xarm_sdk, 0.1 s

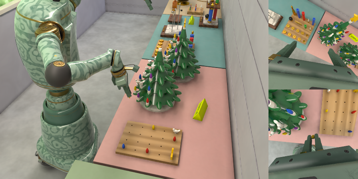R 430 -330 169, 32 -1 -95, -2 -100 0, 12. L 599 278 404, 50 -4 -87, -6 -100 1, 110. Base. Camera 399 -1304 901, 5 81 -59, 100 -6 -1
right.set_servo_cartesian([430.2, -330.2, 169.0, 180.0, -18.8, -1.1])
right.set_gripper_position(93)
left.set_servo_cartesian([598.9, 278.1, 404.2, 179.5, -30.0, -3.2])
left.set_gripper_position(850)
base.move(0.0, 0.0, 0.0)

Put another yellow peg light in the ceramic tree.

right.set_servo_cartesian([443.9, -287.0, 194.1, 180.3, -18.7, 0.2])
right.set_gripper_position(47)
left.set_servo_cartesian([598.9, 278.3, 403.8, 179.4, -29.9, -3.2])
base.move(0.0, 0.1, 0.0)
